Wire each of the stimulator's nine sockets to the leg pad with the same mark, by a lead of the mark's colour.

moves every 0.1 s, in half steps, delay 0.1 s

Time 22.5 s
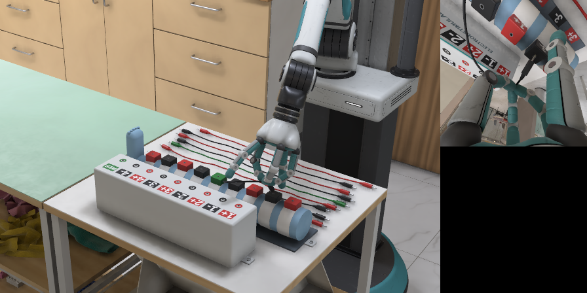C528 R527717612472587461565487425000t500493635i594469644m505505636r494505635l411471645e571615723

R503496508
R506492513502500499500
R508490516503500498500
R511490519505500497500
R511492519507500496500
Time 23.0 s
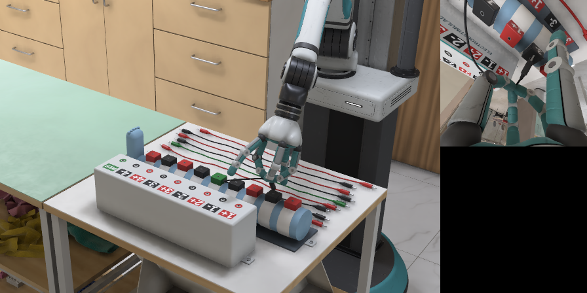C528 R529716615473589463564488424000t500493635i594469644m505505636r494505635l411471645e572613725

R510494518507500493500
R505496511
R502498506
hold
hold
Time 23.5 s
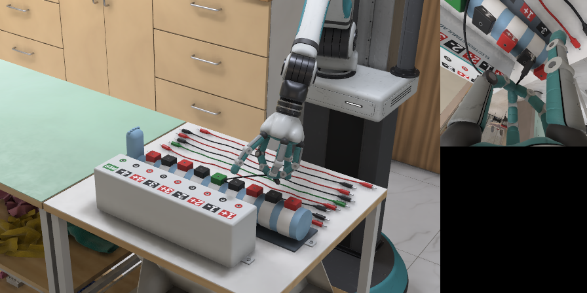C528 R530716617476591466564489424000t500493635i594469644m505505636r494505635l411471645e572613726

R497490502498500501500
R493482500497502502500
R487472495496502505500
R481468489493500507500
R482472491492500506500
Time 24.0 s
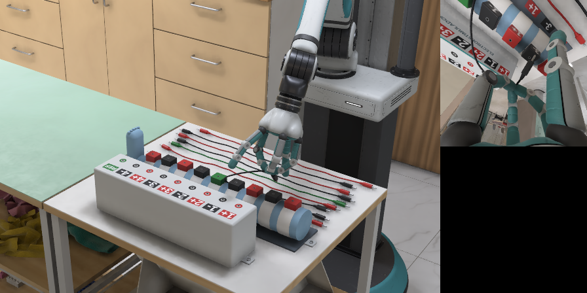C528 R528711615472589463564488424000t500493635i594469644m505505636r494505635l411471645e573612727

R485482496495500503500
R492498498
R498512501498500501500
R499510503
hold
